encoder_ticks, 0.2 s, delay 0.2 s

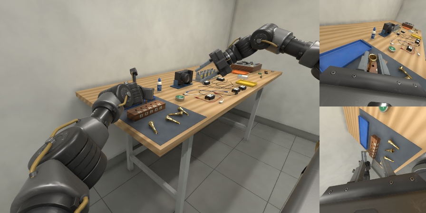R joints -35 112 49 82 -51 41 -8, 587 -485 193, 57 56 -61, -47 -38 -79, 46. L joints 83 -20 -64 37 -23 -14 -114, 737 -287 109, 61 -74 -27, -77 -64 0, 24. Torso joints 490. Camera 131 129 373, 70 -58 -42, -63 -78 3
1652,3325,2611,2983,1472,2514,1958,46,2994,1819,1321,2471,1782,1887,752,24,490

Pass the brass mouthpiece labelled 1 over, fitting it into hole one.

1652,3325,2611,2983,1472,2514,1958,46,2983,1817,1313,2465,1794,1894,746,0,490
